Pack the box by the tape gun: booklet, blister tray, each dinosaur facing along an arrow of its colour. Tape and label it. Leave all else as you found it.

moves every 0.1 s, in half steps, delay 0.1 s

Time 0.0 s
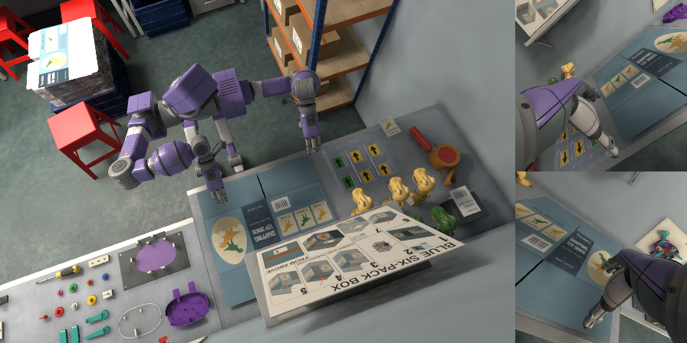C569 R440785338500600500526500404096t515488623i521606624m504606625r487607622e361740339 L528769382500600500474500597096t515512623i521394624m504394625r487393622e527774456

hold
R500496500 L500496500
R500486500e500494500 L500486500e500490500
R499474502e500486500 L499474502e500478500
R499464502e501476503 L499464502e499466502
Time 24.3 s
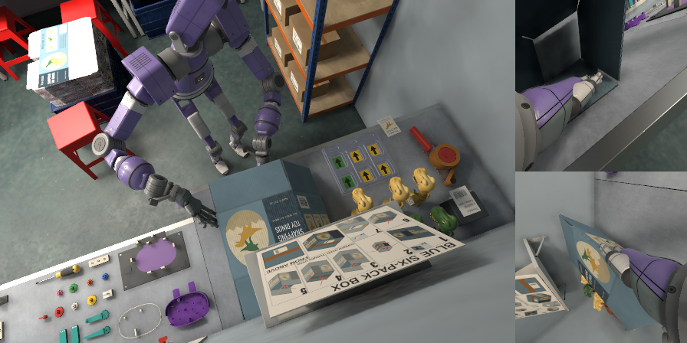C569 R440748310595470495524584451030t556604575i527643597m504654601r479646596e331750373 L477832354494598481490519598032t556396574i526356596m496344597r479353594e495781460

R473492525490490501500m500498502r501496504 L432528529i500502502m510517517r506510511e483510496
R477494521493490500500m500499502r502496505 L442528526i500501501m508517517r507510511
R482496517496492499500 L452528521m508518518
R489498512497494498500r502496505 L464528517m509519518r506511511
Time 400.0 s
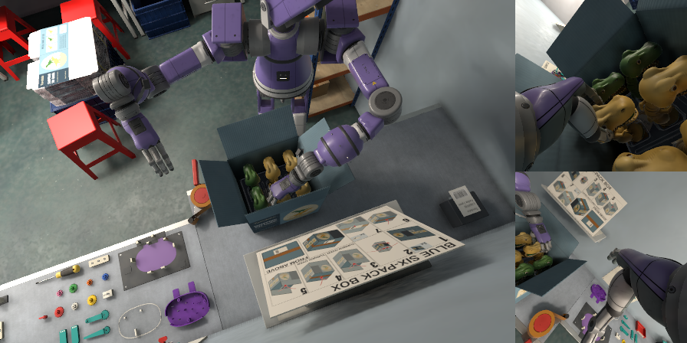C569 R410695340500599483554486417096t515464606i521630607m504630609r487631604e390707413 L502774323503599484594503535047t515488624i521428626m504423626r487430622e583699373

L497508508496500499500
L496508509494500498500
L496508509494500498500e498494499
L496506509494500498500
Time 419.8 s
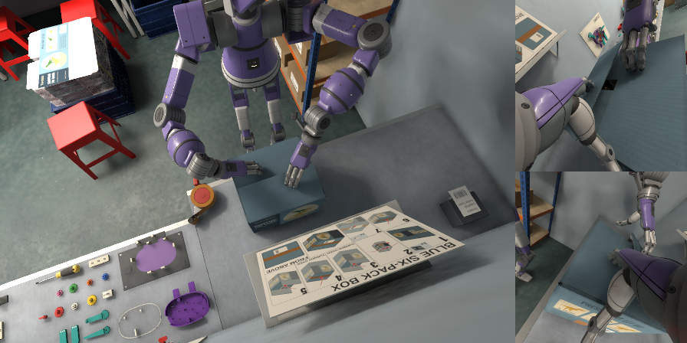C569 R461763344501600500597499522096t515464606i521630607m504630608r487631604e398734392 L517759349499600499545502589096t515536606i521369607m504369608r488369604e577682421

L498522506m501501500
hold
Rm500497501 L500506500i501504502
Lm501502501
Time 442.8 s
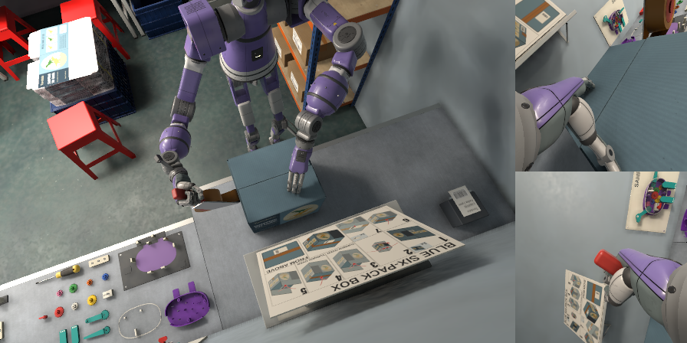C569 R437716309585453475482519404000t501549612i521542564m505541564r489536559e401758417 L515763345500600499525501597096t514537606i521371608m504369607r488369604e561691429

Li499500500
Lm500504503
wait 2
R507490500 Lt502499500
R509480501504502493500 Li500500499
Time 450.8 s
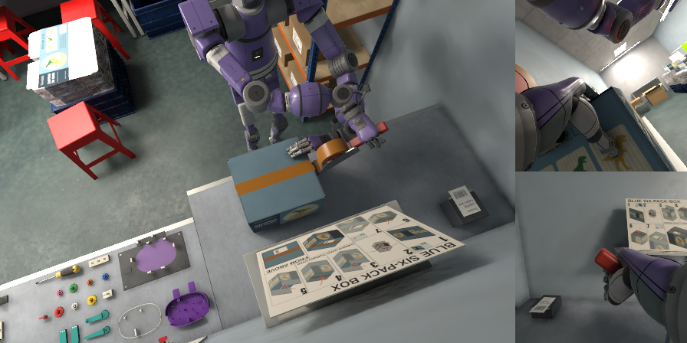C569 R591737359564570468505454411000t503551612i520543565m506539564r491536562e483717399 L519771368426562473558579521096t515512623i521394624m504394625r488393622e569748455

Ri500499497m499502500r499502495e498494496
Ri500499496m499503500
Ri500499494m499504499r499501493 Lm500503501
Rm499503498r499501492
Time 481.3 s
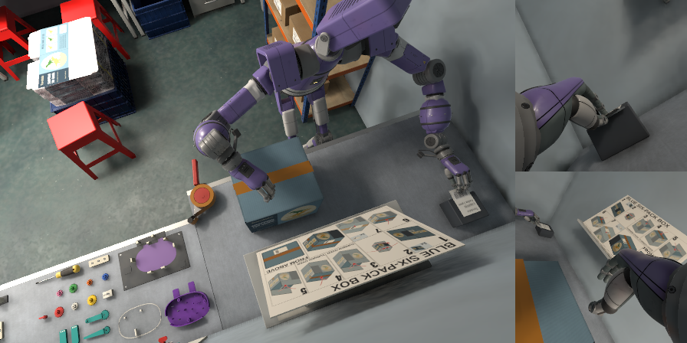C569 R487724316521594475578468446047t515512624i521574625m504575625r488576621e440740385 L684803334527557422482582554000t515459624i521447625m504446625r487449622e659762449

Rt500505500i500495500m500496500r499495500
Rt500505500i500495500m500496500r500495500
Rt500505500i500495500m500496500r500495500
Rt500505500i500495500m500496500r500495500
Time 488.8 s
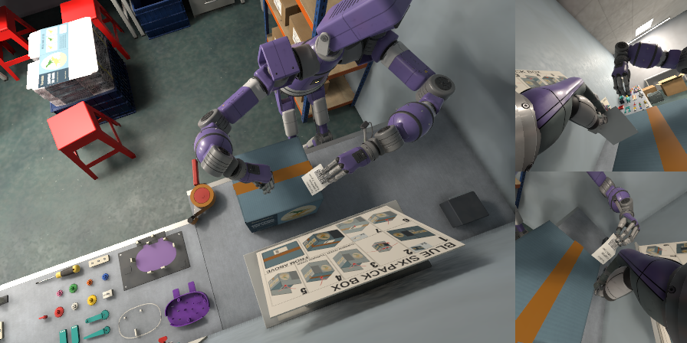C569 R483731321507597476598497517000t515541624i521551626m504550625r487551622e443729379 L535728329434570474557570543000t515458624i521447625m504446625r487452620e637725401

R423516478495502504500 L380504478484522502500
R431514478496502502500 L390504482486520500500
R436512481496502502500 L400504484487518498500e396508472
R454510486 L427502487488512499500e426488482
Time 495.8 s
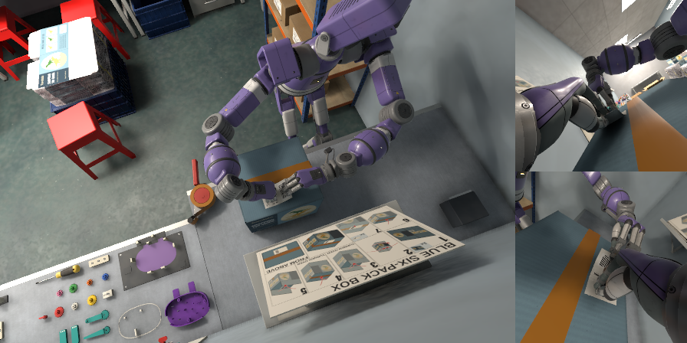C569 R487758322500600502599500516000t514543624i521551625m504549625r487551622e445736378 L507752326430567474563575522010t514466624i521441625m504440625r487443621e610745391

R499512497t503512495 L506504499t501506500
Rt502507497i500494497m501498499 L509504501i500499501
L512504501t501501500
Rt503511496i499492497m501497499 L516504501i500499500
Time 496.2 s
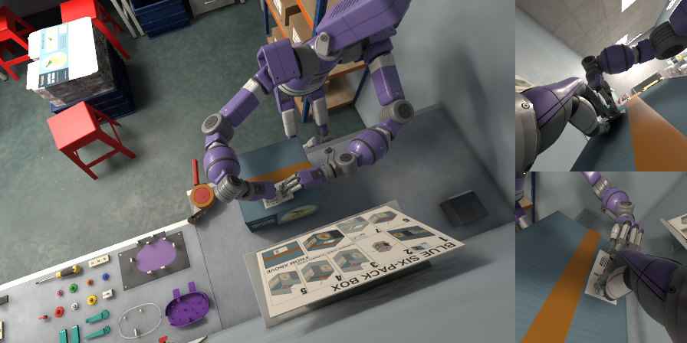C569 R487758322500600502599500516000t514543624i521550626m504549625r487551622e445736378 L507753326430567474563575522019t515472624i521438626m504438625r487437622e611746391

R498512499502500501500t502512496i499491497 L521502504t500499500
L520504506t500497500
L521506504
Rt502508497i499495498m500498499 L528500509
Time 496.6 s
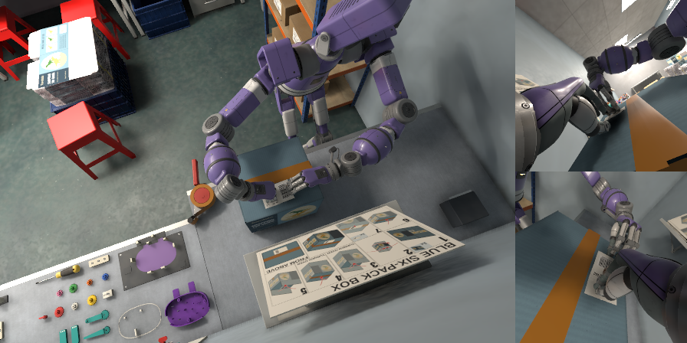C569 R487758322500600502599500516000t514543624i522550625m504549625r487551622e445736378 L512754327430566474563575522018t515471624i521438625m504438625r487437622e614746393

Rt502506498m500499499 L538494511501502498500
Rt502507497m500498499 L547494512
Rt503512495i498492496m500497498 L552496513501504498500
L554500512502506497500e539496517
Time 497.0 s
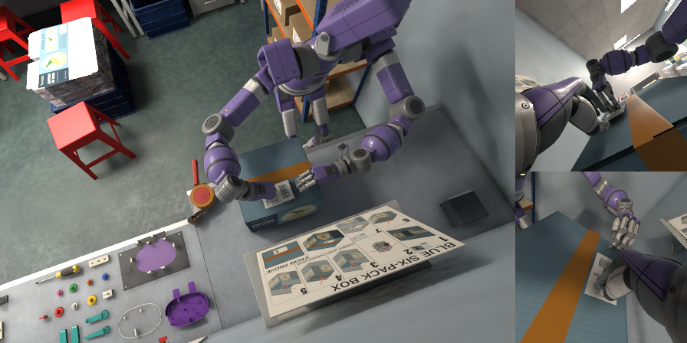C569 R487758322500600502599500516000t514543623i522550626m504550625r487551622e445736378 L521753330430567475563574522017t516469624i521437625m504438625r487437622e622747396

L549502509502508497500e533494515
L537508506502506497500e521500512
L521514502
L507514500
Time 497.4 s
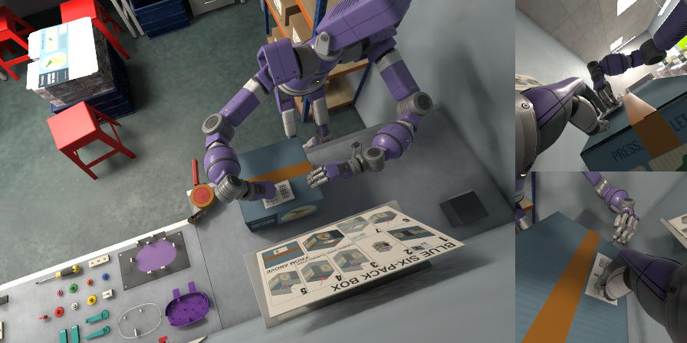C569 R487758322500600502599500516000t514544623i521550625m504550624r487551622e445736378 L531754333431569478566572520017t516469624i521437625m504438625r487437622e629746399

L501514498
hold
L499506497
Lt499500500
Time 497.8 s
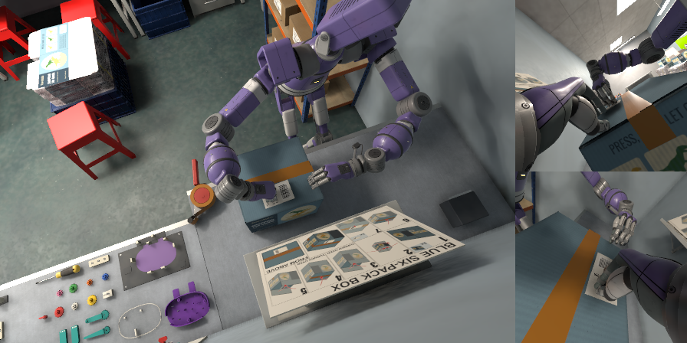C569 R487758322500600503599500516000t514544623i521550625m504550624r487551622e445736378 L532756333431569478566572520016t516469624i521437625m504438625r487437622e629748400

hold
hold
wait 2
L496502495t499502501
L496504495
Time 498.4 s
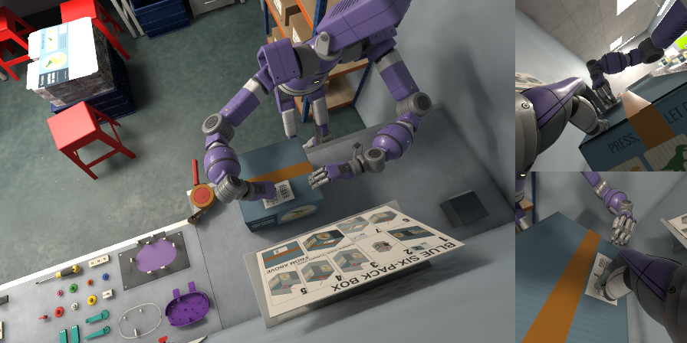C569 R487758322500600502599500516000t514544623i521550625m504550624r487551622e445736378 L532756333431569479566572520015t515468624i521437625m504438625r487437622e629748400

hold
Lt499503501
hold
R501510496 Lt499504501
R510510499
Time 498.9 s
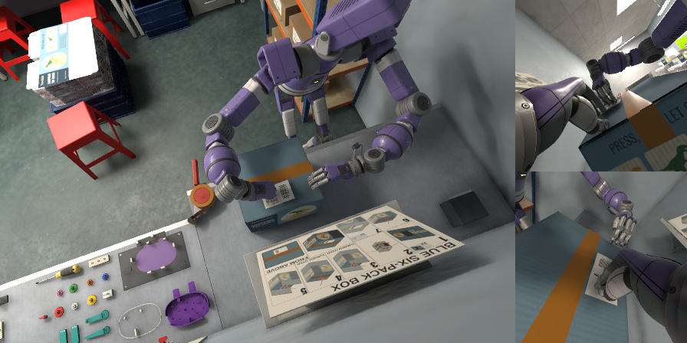C569 R487758322500600502599500516000t514544623i521550625m504550624r487551622e445736378 L531756332431569479566572520014t515467624i521437625m504438625r487437622e629748400

R523510501t503512496 Lt499505501
R537508506
R545508508i500492497
R547508509 Lt499506500
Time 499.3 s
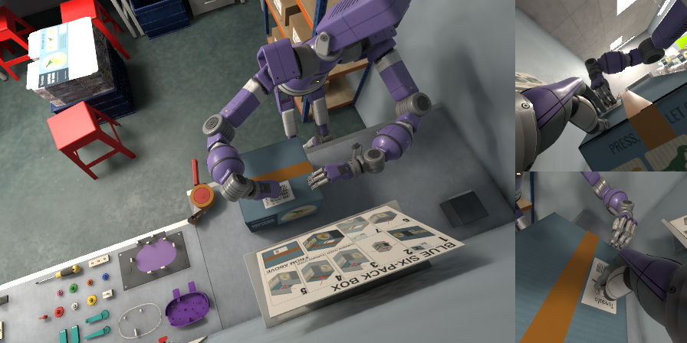C569 R492758323499600502599500516000t513543624i520549625m504550624r487551622e446737378 L531756332431569479566572520014t515467624i521437625m504438625r487437622e629748400

R547508509
R547510509501502498500 Lt499506501
R549508509
R547508505 Lt499506502
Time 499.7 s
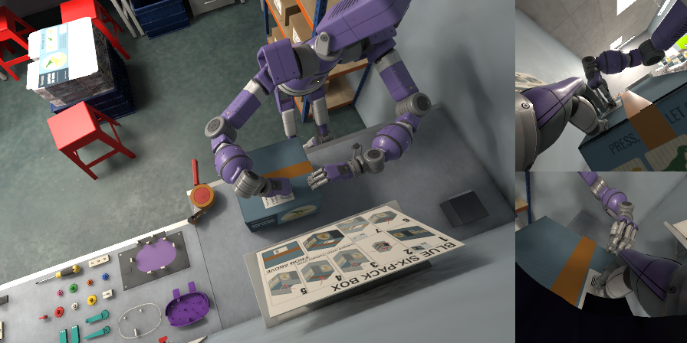C569 R501758325500600502599500515000t513543624i522549625m504549624r487551622e447738377 L531756332431569479566572520015t515467624i521437625m504438625r487437622e629748400

R540508498
R530508484t502509497i499493498m500498500r500496500 Lt499507501
R513508473t502507498i499494498
R490508472i499497499m500499500r500501500
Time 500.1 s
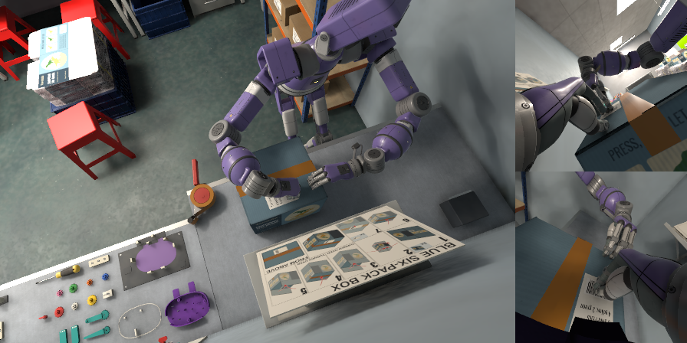C569 R508758324500600502599500515000t514543624i522550625m504549625r487549622e451740373 L531756332431569478566572520016t514468624i521437625m504438625r487437622e629748400

R466508475t501504499
R453508481t502505498 Lt500507502
R449508483t502506498i499494498r500501500
R447510482t502507497 Lt500507502
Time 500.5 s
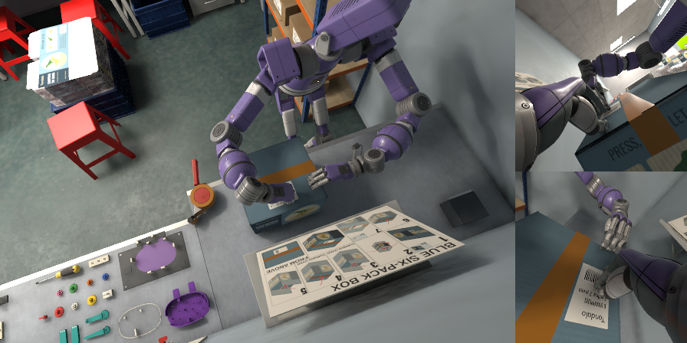C569 R501758319500600502599499515000t514543624i521551626m504550625r487551622e452739372 L531756332431569478566572520015t514468624i521437625m504438625r487437622e629748400

R446510483t502509497i499493497m500498499
R449508490i499493497 Lt500508501
R455508499t502511496i499492497m501497499
R466508518i499491496
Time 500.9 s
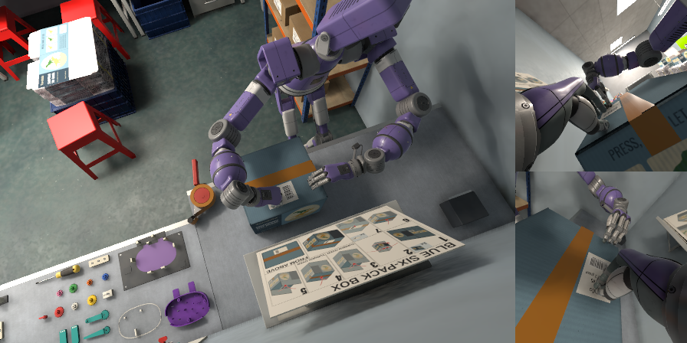C569 R491758317501600502599499515000t514544623i521551626m504550625r487551622e451738373 L531756332431569478566572520015t515468624i521437625m504438625r487437622e629748400

R478508536
R492508540
R504508537i498491497m500496499r500498500
R524508528t503506498i499493498m500498499r500496500
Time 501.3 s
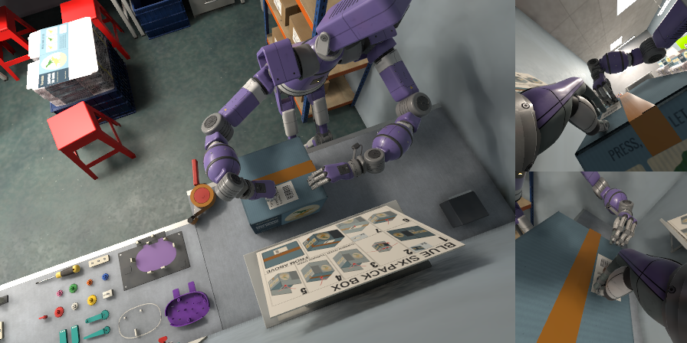C569 R487758324500600502599500515000t513543624i522549625m505549625r487551622e444737379 L531756332431569478566572520016t515469624i521437625m504438625r487437622e629748400

R540508519t502507498i499495498m500499499r501500500 Lt501508502
R548508515t502506498i499496498r500502500
R552508513t502506498i499498499
R553508514m500499500r500501500
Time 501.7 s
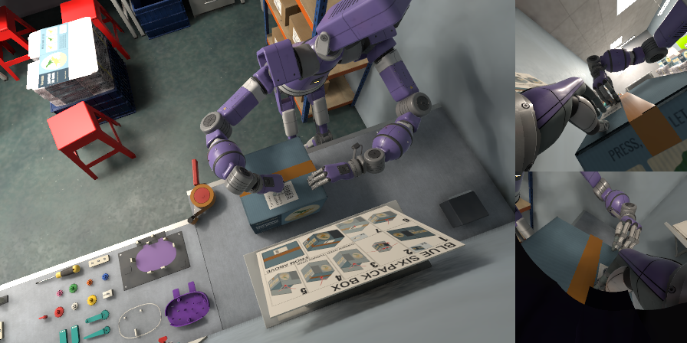C569 R495758328499600502599500515000t513541624i521548625m504549625r488551622e443737381 L531756332431569478566572520016t515469625i521437625m504438625r487437622e629748400

R552508513t503514495i500494497m500497499r500496500
R544508510t504512497i500500499m500499500r500499500
R535508509t504512497r500501500
R522508507t504512496r500502500
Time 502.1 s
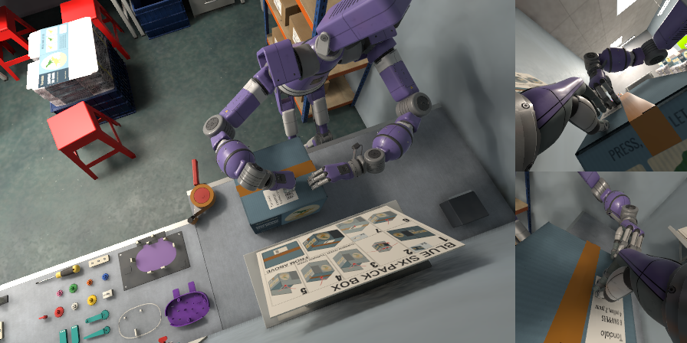C569 R505758331499600502599500515000t512538625i521545624m504548625r487549622e445739379 L531756332431569478566572520016t515468625i521437625m504438625r487437622e629748400

Rt503509498i500502501m500501500
Rt504509498i500503501
Ri500502501
Rt504512496i500500499m500499499
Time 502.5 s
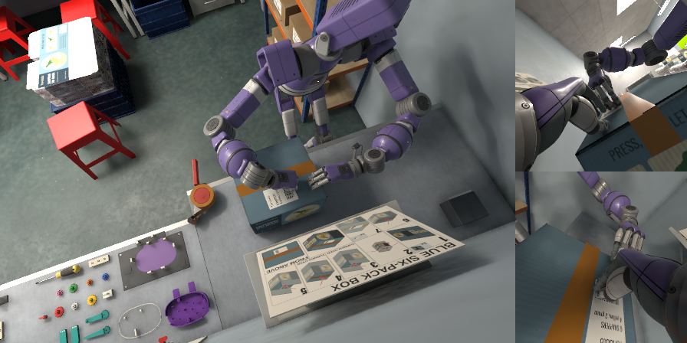C569 R506758332499600502599500515000t512537625i520546624m504549625r487551622e446740378 L531756332431569478566572520016t515469625i521437625m504438625r487437622e629748400

Ri500499499 Lt500508501
Rt504515495i500497498m500498499
Rt505519494i500495498m500497499
R507508500502500497500
R510508499505500489500t505518494
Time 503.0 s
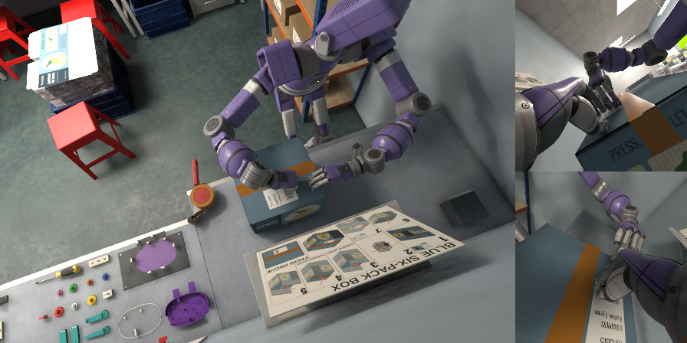C569 R506758332499600502599500515000t512538625i521546624m504549624r487551622e446740379 L531756332431569478566572520016t515469624i521437625m504438625r487437622e629748400

R516506498508498477500t504516495i499498499m500499499
R517506497511498469500t504513495
R518504495511500466500t504513496 Lt501508501
R517504492509500468500t504514495i500495498m500497499
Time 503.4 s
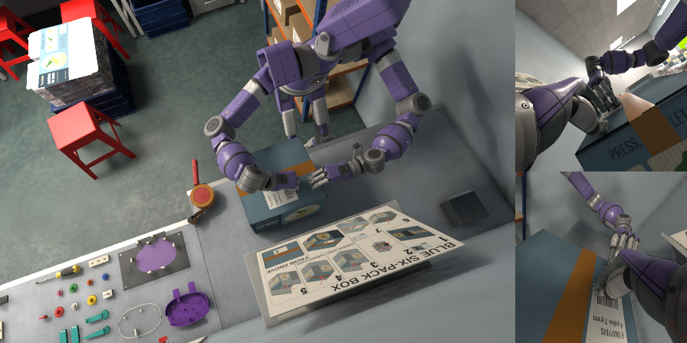C569 R509758332514599507598485515000t512542624i521548625m504550625r487551622e446742379 L531756332431569478566572520016t515469624i521437625m504438625r487437622e629748400

R517504485509500472500t503512495
R516506472506500484500t502503498i501500500m500499500
R517506463t502501499i500501500
R517506461
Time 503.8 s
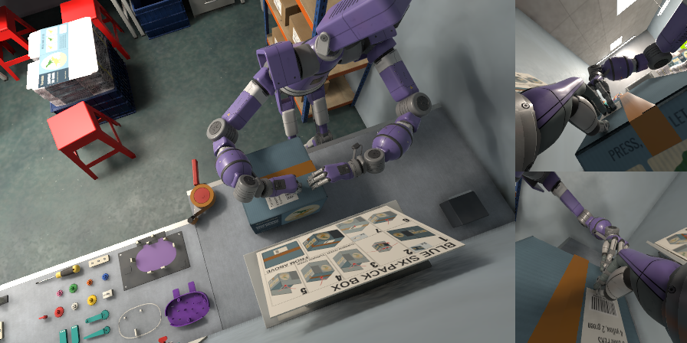C569 R512758328532594513593467514000t513543623i522549625m503550625r487551622e448746378 L531756332431569478566572520016t515469624i521437625m504438625r487437622e629748400

R512506460t501505498i500498499m501498499 Lt501508502
R502508465498500506500t501510496i500494498m501496498
R488510471495500511500t501511495i499493497
R474510478494502516500
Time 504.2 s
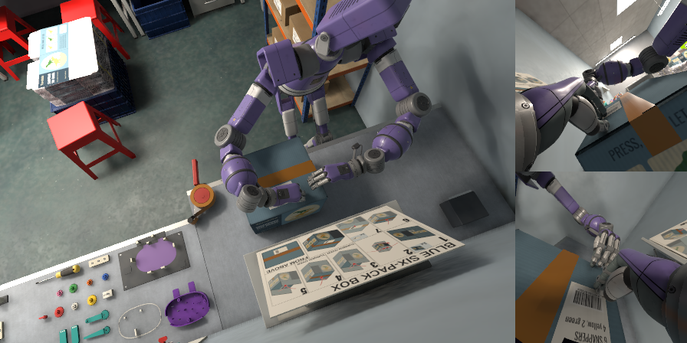C569 R515758321530594513594468514000t514544623i523551625m504550625r487551622e455746372 L531756332431569478566572520016t515469624i521437625m504438625r487437622e629748400

R463512483494502520500t502510496
R458516484493500524500i498493498
R456516483493500524500t503510497
R453516483494502523500
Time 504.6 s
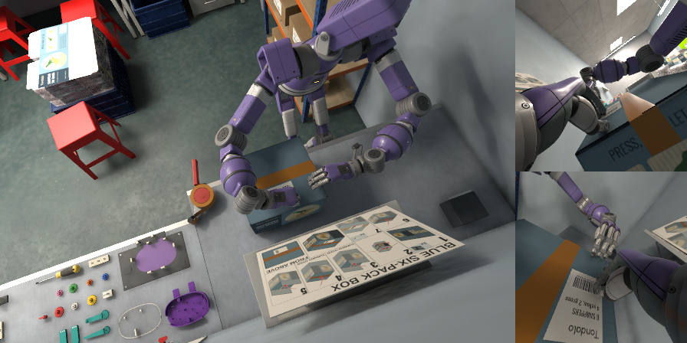C569 R508758317518598508597481515000t513545622i522550625m504552625r487551622e456742370 L531756332431569478566572520016t515469624i521437625m504438625r487437622e629748400

R452518482494502523500t504511497i498488496m500490497r500496500
R456518483496502521500t503505499i499492497m500490497
R464516486498502518500t503503499m500491497
R478514493t504504499i500498499m501497499r500503500
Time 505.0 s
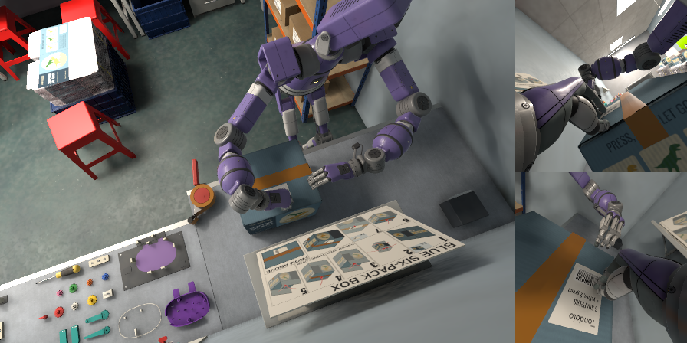C569 R500758314505600502599495515000t512544623i521548625m503552625r487548622e456739370 L531756332431569478566573520016t516469624i521437625m504438625r487437622e629748400

R491516496501500506500t504504499i500499499
Rt504507498i499498499m501497499 Lt499508501
Rt504508497i499497498m500496499
R494514498t504509497i499496498
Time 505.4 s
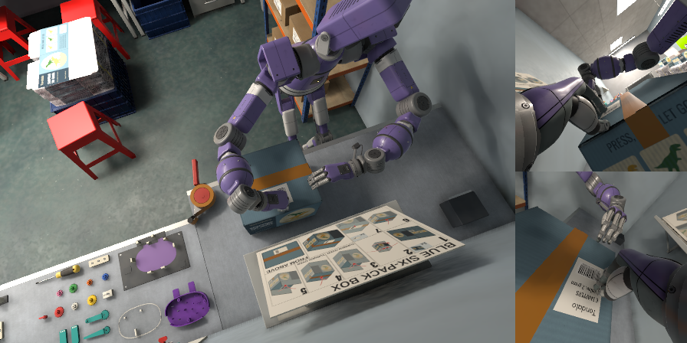C569 R497758313501600501599499515000t512544623i521548625m504552625r487551622e456738369 L531756332431569478566572520016t516469624i521437625m504438625r487437622e629748400

Rt504511496i499495497m500495498
Rt505512495i499494497
Rt505512496 Lt499507501
hold
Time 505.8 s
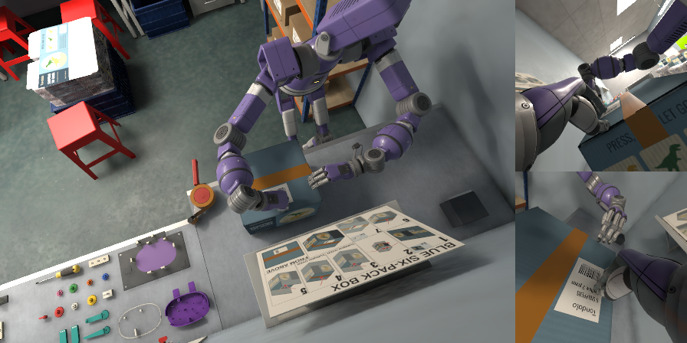C569 R497758313501600502599499516000t511544623i520547624m503551625r487551622e456738369 L531756332431569478566572520016t516469624i521437625m504438625r487437622e629748400

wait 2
Lt498507502
Rt505511496i500498499m501496499r500501500 L499504497t498506502
R495506497t504496502i501511503m500509503r499513503 L499498497
R495496497t502466504i501531505m498535504r499533504 L498488496
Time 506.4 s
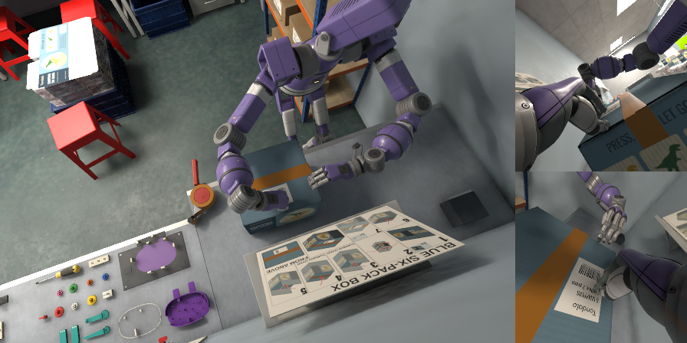C569 R497758313501600502599499516000t511544623i520547624m503551625r487551622e456738369 L531756332431569479566572520016t515469625i521437625m504438625r487437622e629748400

R497476498t501450501i503554500m498549501r499545501 L498470499
R500454500t502451497i500546498m500544499r501541497e503470492 L499450502t500500499
R501434503500504500500m502522497e500460493 L508430503503500499500t501496499
R499424504498508499500t502488497i499514496m502511498r501511497e497458498 L514418507508500498500t501495499
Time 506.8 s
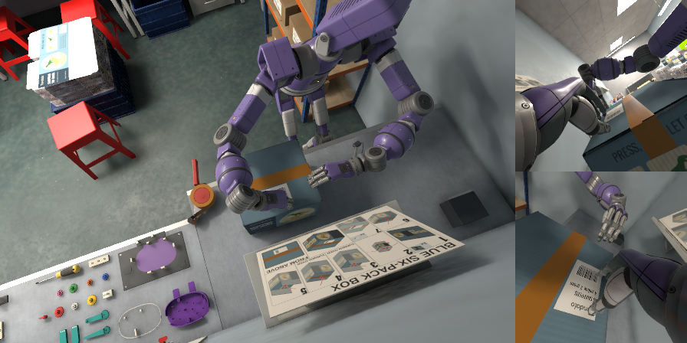C569 R496753313500600502599500515079t513500626i522592628m502596627r486596625e456735368 L531750332431569479566572520021t514474626i521437625m504438625r487437622e630744399

R496430509497518498500m501505499e481464511 L530418513521498497500
R496440514493528496500e463474526 L549424521534496496500
R492454519492540494500e453492538 L568438528549494494500
R491458521491548492500e446496548 L582450533558494493500e542436531
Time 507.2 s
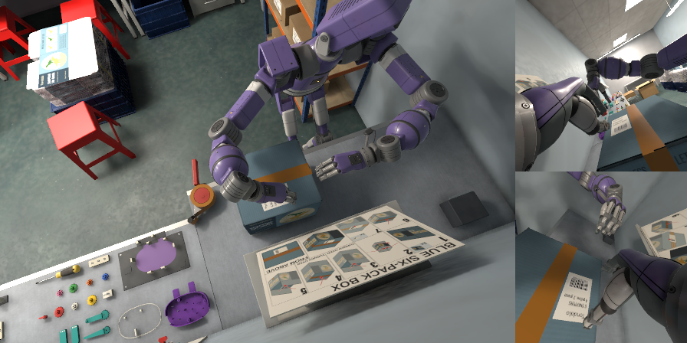C569 R496738315501600499600499502096t515488623i521602626m504606625r487606622e452727370 L538733335433573488567567532017t515469625i521437625m504438625r487437622e636728400

R492456519489550491500 L590458531563494492500e535454531
R493450517489550491500 L591462529563494492500e527468525
R496448514490546493500e472490532 L583464524556494492500e519468522
R498452511492540494500 L573472520550494493500e513478516
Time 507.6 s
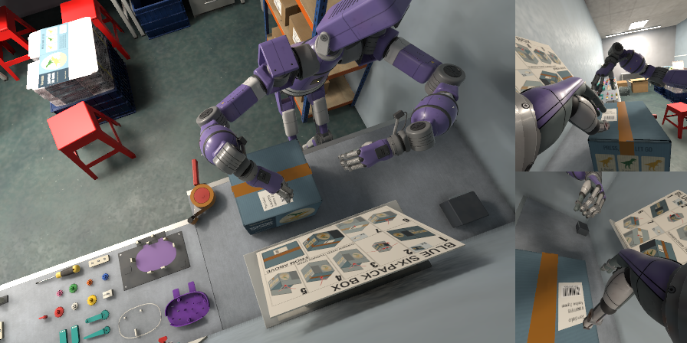C569 R494728319506599490594491466096t515488623i521602625m504607625r487606622e442725381 L557722343437575519568541560017t515469625i521437625m504438625r487437622e644717406

R498462506494530494500 L555478515535496494500e507494507
R498474503496520495500 L538488508522498496500
R499488502497510498500 L519496503511500498500
hold
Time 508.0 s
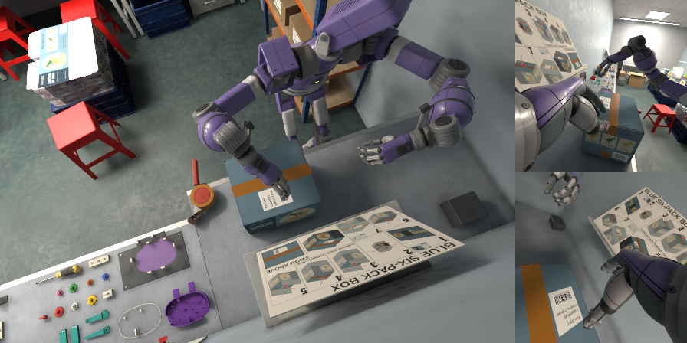C569 R494719320506598484582486445096t515488623i521602625m504607625r487606622e439724384 L570717348439570538567519572017t515469625i521437625m504438625r487437622e646714409

L498500499500500500500
L498500499
hold
R500500500
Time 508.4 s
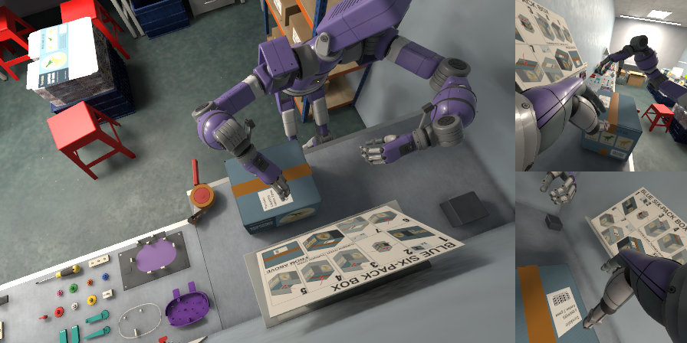C569 R494719320506598483582485444096t515488623i521602625m504607625r487606622e439724384 L570717348439569539567518572017t515469625i521437625m504438625r487437622e646714409

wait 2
B499497498
B497493494
B495488490
L494500501 B494483486
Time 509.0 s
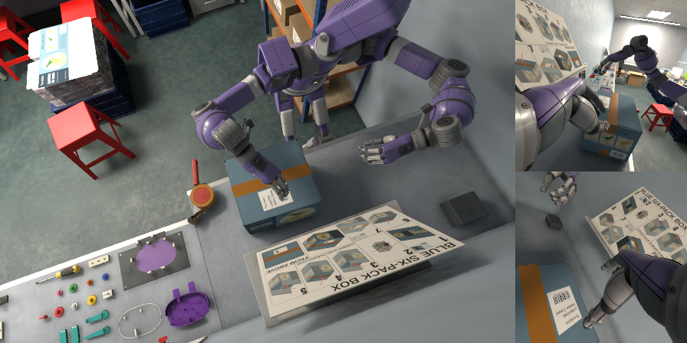C569 R492718321506598483581485444096t515488623i521602625m504607625r487606622e437724385 L568717348439569539568519571017t515469625i521437625m504438625r487437622e644714408

B493478482
B491475479
B489471476
B488469474
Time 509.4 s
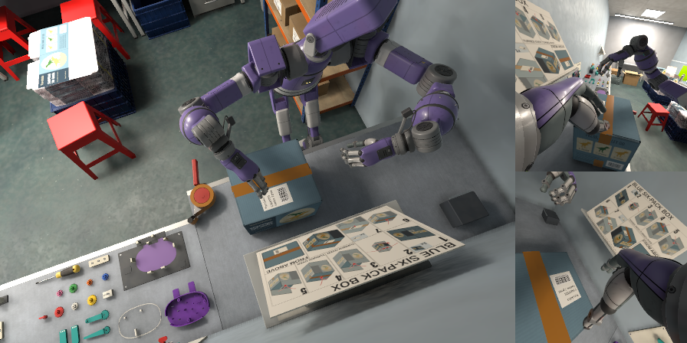C569 R475719323505598483578485439096t515488623i521603625m504607625r487606622e423724391 L553717346442569543571518568017t515469625i521437625m504438625r487437622e631714403

B488466472
B487465471
B486463469
B487465470
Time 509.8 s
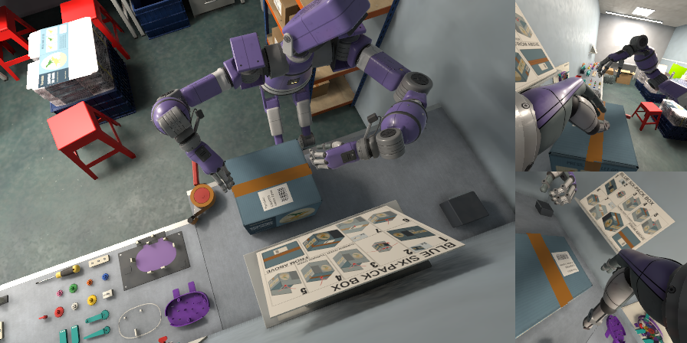C569 R447718330504598482573485433096t515488623i521603625m504607625r487606622e402724401 L527717346445569547577518561017t515469625i521437625m504438625r487437622e610714395

B487466471
B487466471
B488467473
B489470475
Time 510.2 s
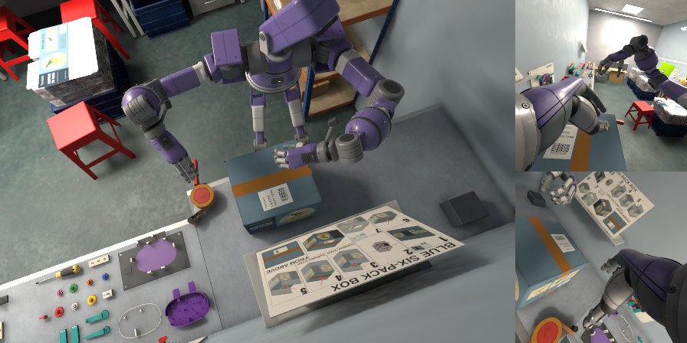C569 R419718339502598482566485427096t515488623i521603625m504607625r487606622e380724415 L500717348450569552582518554017t515469625i521437625m504438625r487437622e587714390

B490473477
B492477480
B493481484
B495485488
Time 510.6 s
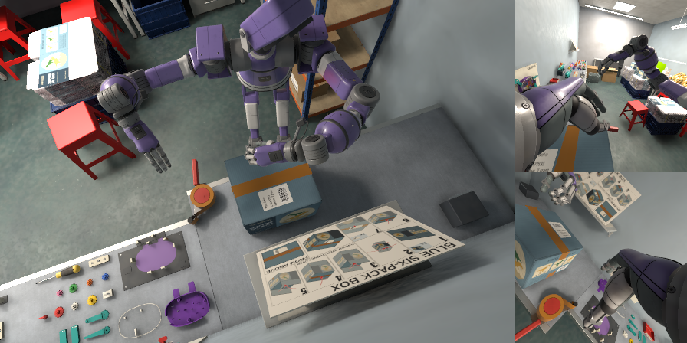C569 R397718349501598482561485422096t515488623i521603625m504607625r487606622e364724427 L478717352454569556586518548017t515469625i521437625m504438625r487437622e569714387

B497490492
B498495496
B499498498
B500496497
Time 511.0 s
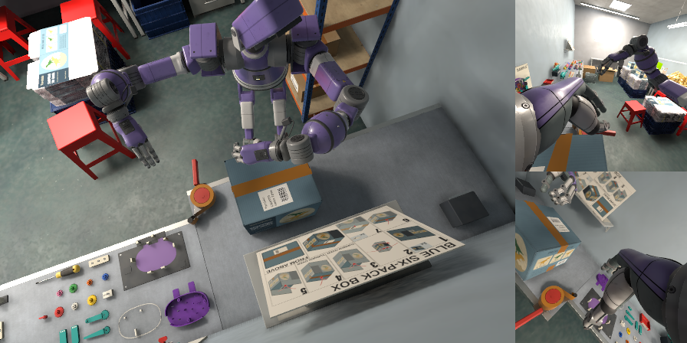C569 R389719353500598482559485420096t515488623i521603625m504607625r487606622e358724431 L470717354456569557587518546017t515469625i521437625m504438625r487437622e562714386

B500491493
B500485489
B500480485
B500476482
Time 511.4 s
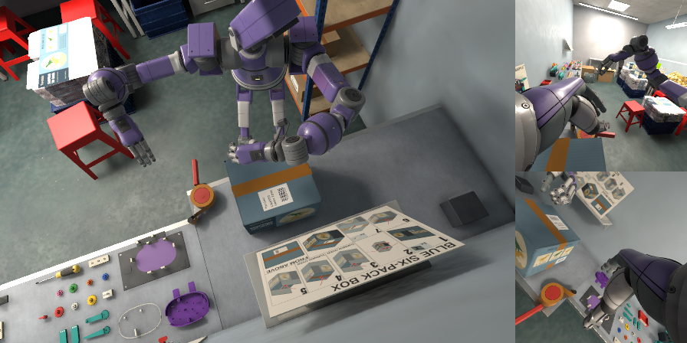C569 R384718354500598482557485419096t515488623i521603625m504607625r487606622e354724434 L465717354456569558588519544017t515469625i521437625m504438625r487437622e557714385

B499473479
B499470477
B499467476
B499466475
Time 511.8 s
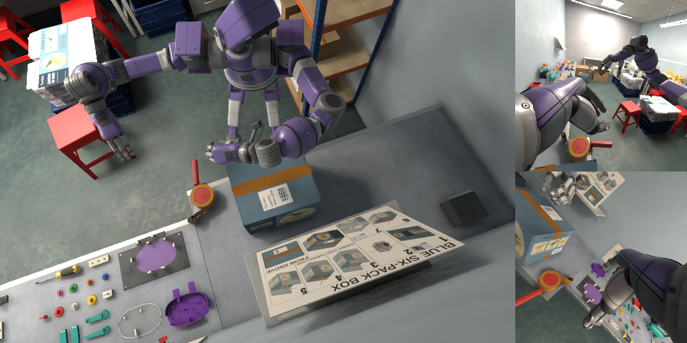C569 R365718361499598482552485416096t515488623i521604625m504607625r487606622e340724442 L446717355460569560590518539017t515469625i521437625m504438625r487437622e539714380

B499465473
B499463472
B499463472
B499464473
